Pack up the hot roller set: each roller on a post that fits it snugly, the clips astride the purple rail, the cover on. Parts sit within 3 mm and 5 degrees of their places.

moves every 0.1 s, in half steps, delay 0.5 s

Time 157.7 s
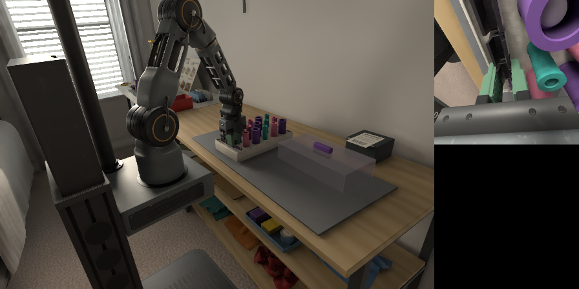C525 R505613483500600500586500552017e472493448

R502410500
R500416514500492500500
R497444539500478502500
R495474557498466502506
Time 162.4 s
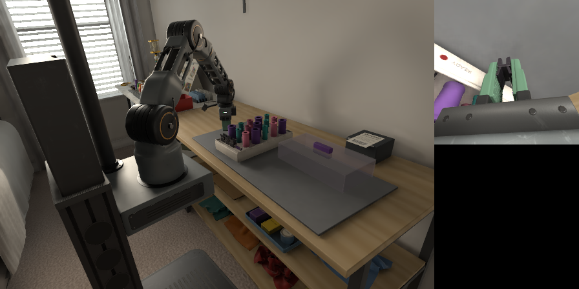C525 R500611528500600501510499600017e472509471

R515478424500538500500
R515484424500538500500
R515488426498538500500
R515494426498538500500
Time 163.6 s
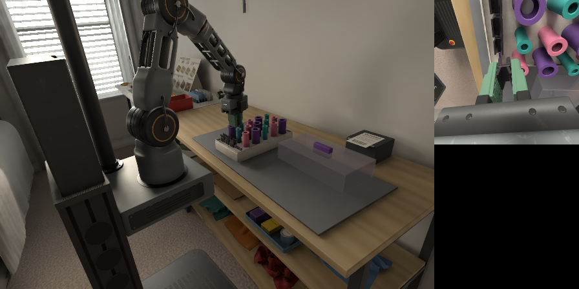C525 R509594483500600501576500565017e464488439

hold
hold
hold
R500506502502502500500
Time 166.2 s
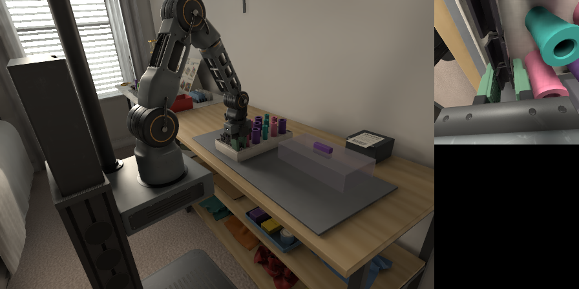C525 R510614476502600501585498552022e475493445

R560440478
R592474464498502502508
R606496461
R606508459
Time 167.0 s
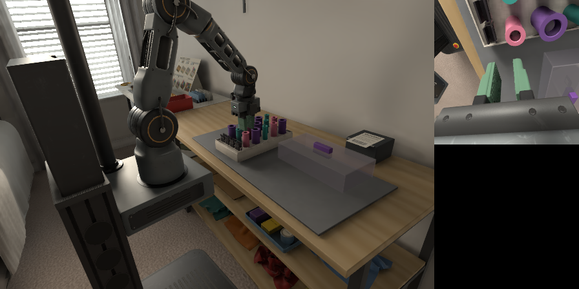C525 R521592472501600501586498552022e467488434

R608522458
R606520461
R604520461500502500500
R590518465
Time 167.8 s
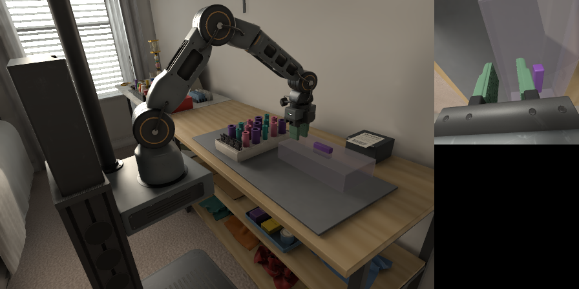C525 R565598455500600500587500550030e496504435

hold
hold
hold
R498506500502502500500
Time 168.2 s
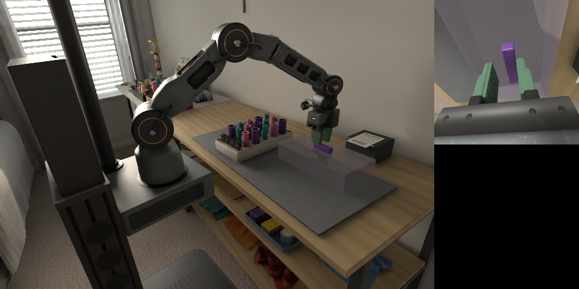C525 R580601450499600500587501549030e507514433

R498514500
R500526500
R500532500500500500480
R500526500
R500512500
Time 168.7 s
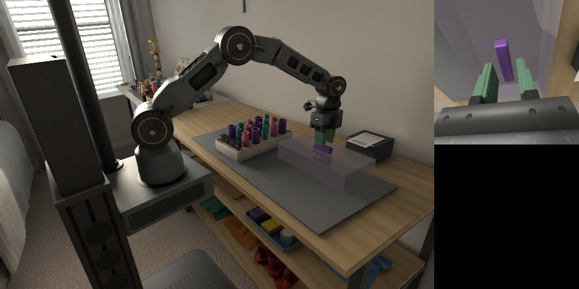C525 R582602449500600500587500549030e508515433

hold
hold
hold
hold
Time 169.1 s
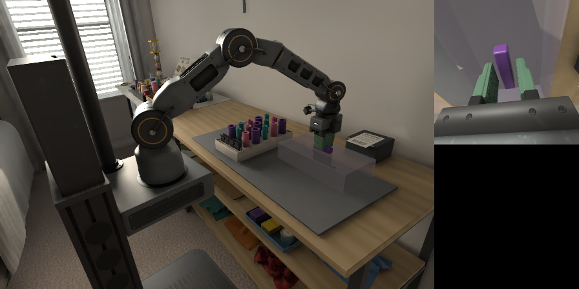C525 R582606449500600500587500549030e509517433

hold
hold
hold
R498472502500502500500
R495440507500504500500
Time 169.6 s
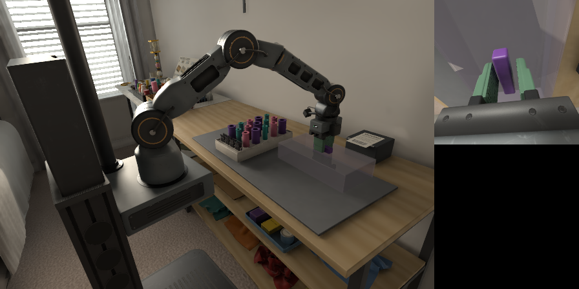C525 R582608449500600500587500549029e509518433

R484410516500512498500
R471402528500522500500
R461412541500532500500
R456432548500538500500
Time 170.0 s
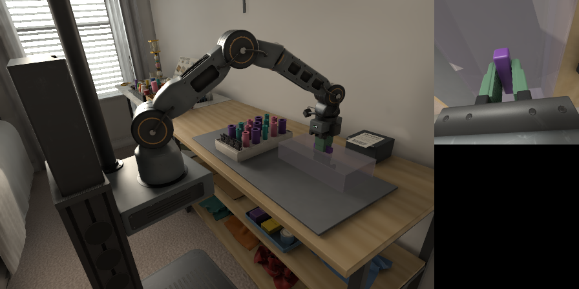C525 R582608449500600500587500549018e509518433

R452452552500540500500
R450464553500540500500
R450476551500538500500
R452484550500538500500
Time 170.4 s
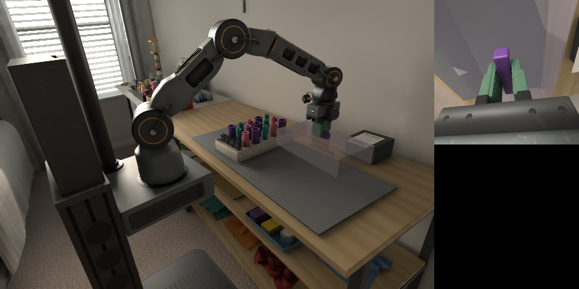C525 R579592452500600500591499541018e503510433

R452490550500540502500
R452494552500540502500
R452496550500540500500
R450500551500538500500
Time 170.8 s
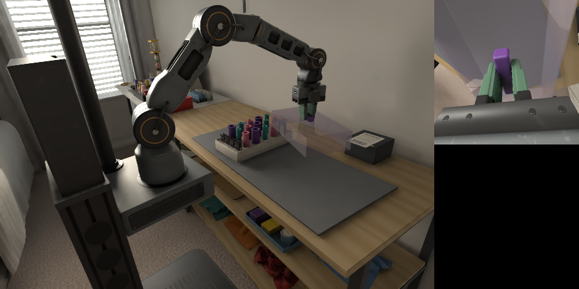C525 R569581463501600500599499513018e494502436

R450500551500538500500
R452500552500540500500
R452500552500540500500
R452500550500540500500
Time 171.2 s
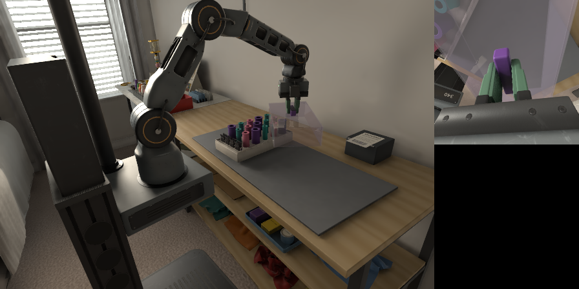C525 R559579473500600500599500484018e487498439

R450502551500538500500
R452500550502538500500
R452500550502538500500
R453500546500538500500
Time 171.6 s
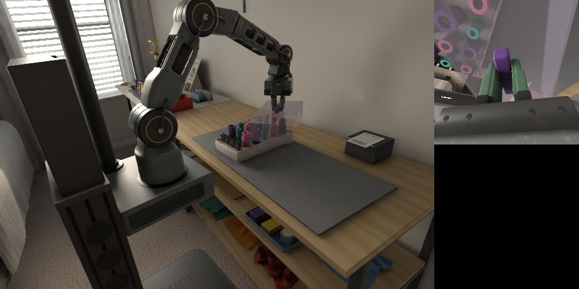C525 R548580484500600500590499456018e482496442

R463500539500530500500
R471498530500522500500
R484498518500514502500
R491498509
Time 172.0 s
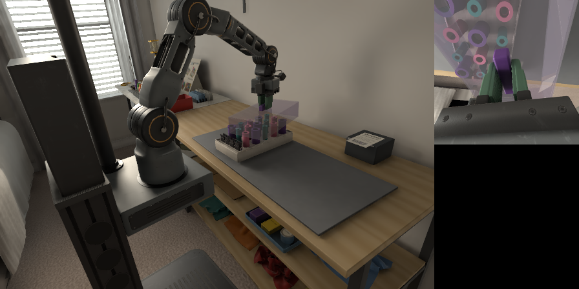C525 R538580495501600500573499432018e478495446

R498500502500502500500
hold
hold
R500508498502502500500
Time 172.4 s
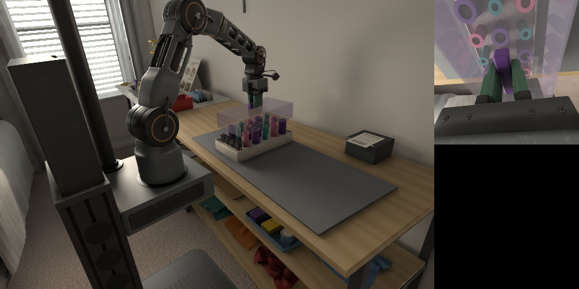C525 R530580503501600500556499417018e475495449

R498522498
R498534498
R500538500
R500538498
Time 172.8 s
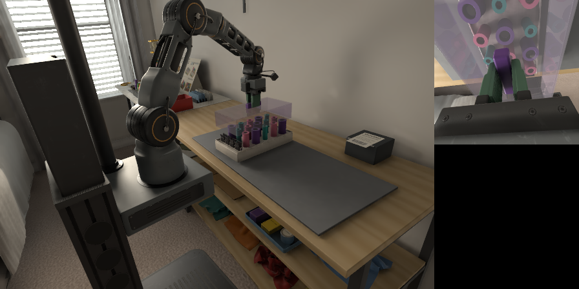C525 R529581504500600500553500415018e475495449

R500534500
R500524500
R500514500
hold
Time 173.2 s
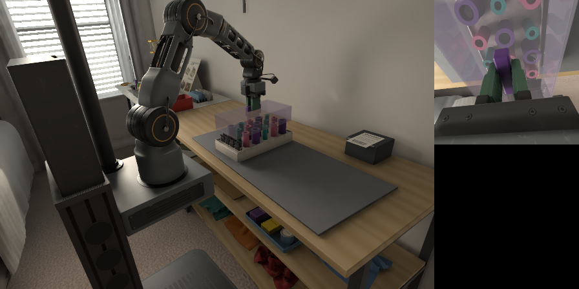C525 R528585504500600501553500415018e476496450

hold
R500498500
hold
R500500500502500502500
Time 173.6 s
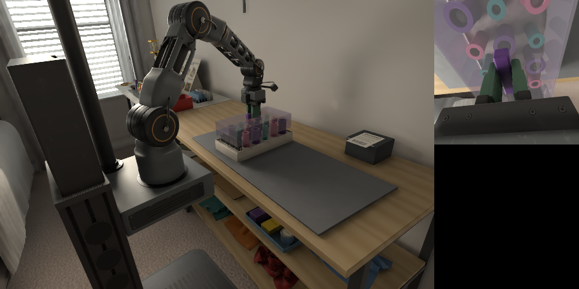C525 R528592504500600500553500415018e478498452

R502502498506500501500
R503504496508500499500
R502508498506500499500
R500512500
R498512498
R498506496
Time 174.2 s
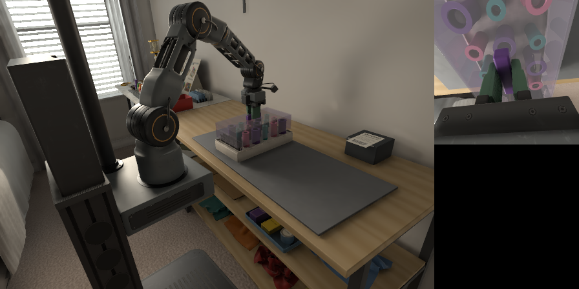C525 R528593504500600501553501415018e478498452

R498504498498500500500
R500508502494500499500
R501510506
R501508506496500500500
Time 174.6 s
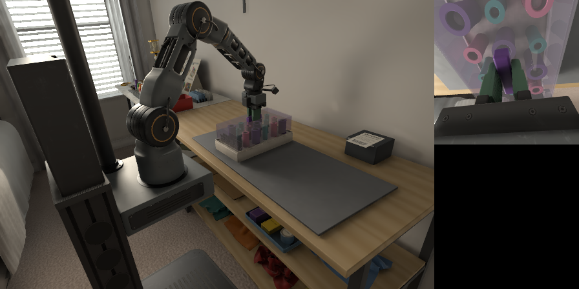C525 R529595503500600505553504415018e479498452

R500504502
R500504502500500500500
hold
hold
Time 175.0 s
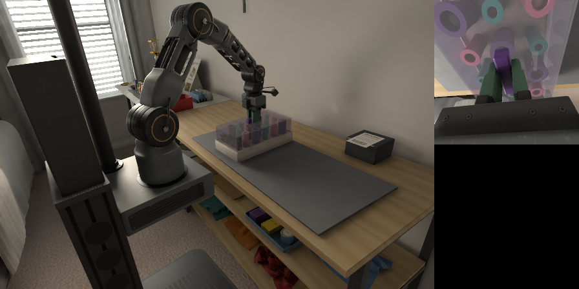C525 R529597503500600503553502415018e479499453

R500506500500500500510
R500506500500500500506
hold
hold
R500496500
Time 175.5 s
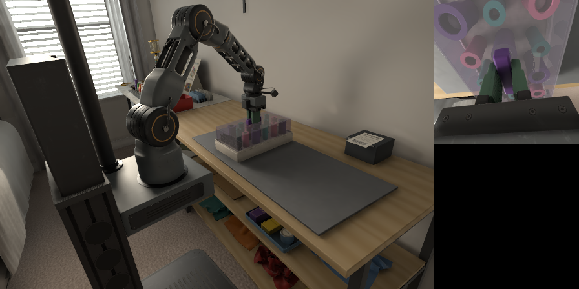C525 R529598504500600501553501415018e480500454

R500472500
R500446500500500500536
R493420493
R484406484500500500540
R468408468500500500540
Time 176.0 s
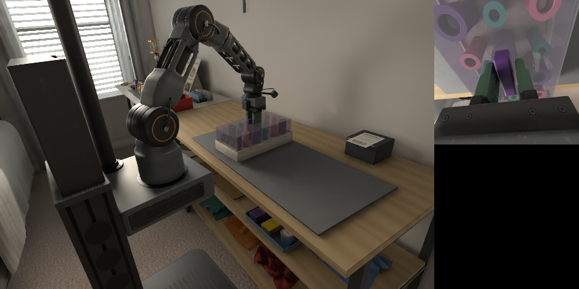C525 R529599504500600501553501415028e480500454

R456420455500500500540
R451442450500500500540
R456464455500500500540
R472484473498500502540
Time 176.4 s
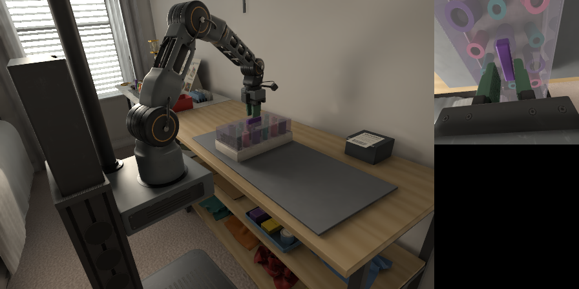C525 R528589504500600501553501415024e477497451

R491494491498500502535
R500500500
hold
hold
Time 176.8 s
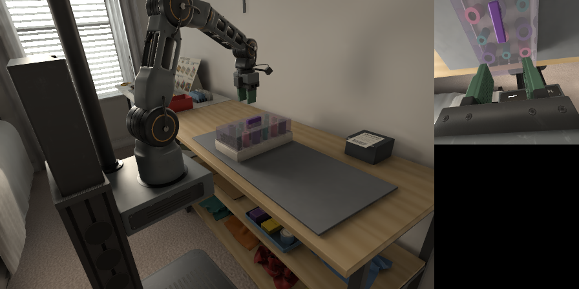C525 R520572495501600502553501415050e465488439

hold
hold
hold
hold
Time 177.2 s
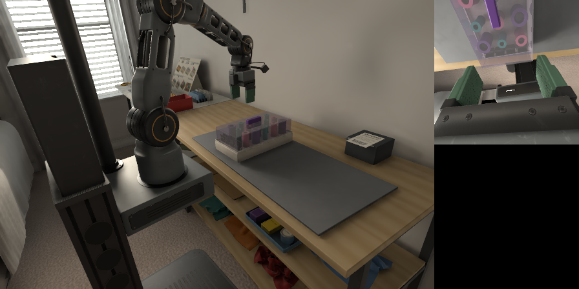C525 R517570492500600501553501415086e462487436

hold
hold
hold
hold
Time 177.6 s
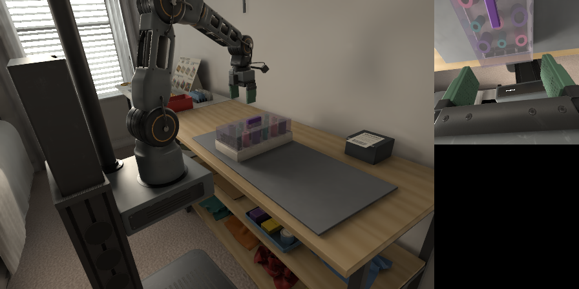C525 R517570492500600501553501415094e462487436

hold
hold
hold
hold
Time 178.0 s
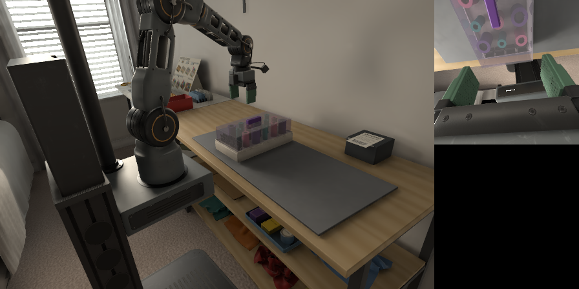C525 R517570492500600501553501415094e462487436

done
